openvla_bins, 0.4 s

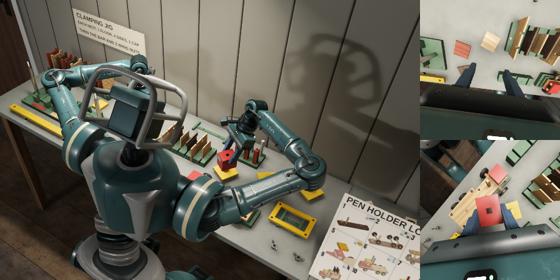R 67 56 1407, -41 76 50, -39 -65 65, 44. L -265 -121 1579, -3 73 68, 81 42 -41, 60. Base. Camera 1983, 4 -73 -68

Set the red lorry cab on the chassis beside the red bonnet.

97 137 118 131 85 87 83 128 128 128 128 128 128 140 128 128 128
